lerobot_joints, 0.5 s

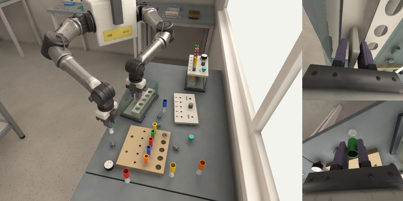R joints 100 35 -125 63 -68 69 -8, 657 -339 75, 0 0 -100, -49 87 0, 21. L joints 90 -8 -103 61 96 -79 10, 555 -134 77, 0 0 -100, 85 53 0, 26. Torso joints 319. Base. Camera 1248 -497 739, -62 41 -67, 55 84 1
{"right_j1.pos": 99.9, "right_j2.pos": 34.7, "right_j3.pos": -124.5, "right_j4.pos": 63.2, "right_j5.pos": -68.4, "right_j6.pos": 68.8, "right_j7.pos": -7.8, "right_grip.pos": 23, "left_j1.pos": 89.9, "left_j2.pos": -8.0, "left_j3.pos": -102.7, "left_j4.pos": 60.6, "left_j5.pos": 96.2, "left_j6.pos": -78.7, "left_j7.pos": 10.2, "left_grip.pos": 27, "t1.pos": 318.7, "forward.pos": 0.0, "left.pos": 0.0, "turn_left.pos": 0.0}

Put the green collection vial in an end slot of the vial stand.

{"right_j1.pos": 104.6, "right_j2.pos": 35.2, "right_j3.pos": -123.7, "right_j4.pos": 65.0, "right_j5.pos": -67.6, "right_j6.pos": 73.2, "right_j7.pos": -4.9, "right_grip.pos": 20, "left_j1.pos": 93.0, "left_j2.pos": -7.2, "left_j3.pos": -100.0, "left_j4.pos": 62.2, "left_j5.pos": 97.6, "left_j6.pos": -82.0, "left_j7.pos": 10.7, "left_grip.pos": 27, "t1.pos": 318.9, "forward.pos": 0.0, "left.pos": 0.0, "turn_left.pos": 0.0}
